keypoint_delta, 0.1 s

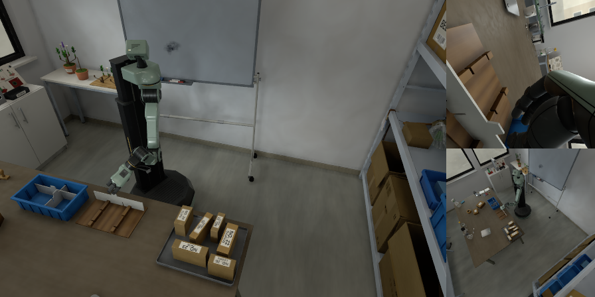R -608 1190 1124, -61 78 13, -29 -7 -95, 24, tips 19 35 149, 31 77 150, 8 78 150, -14 48 80. Base. Camera 1334, 1 62 79, 100 -2 0

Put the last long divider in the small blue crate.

R499505500499499496502500504t500500500i500500500r500500500
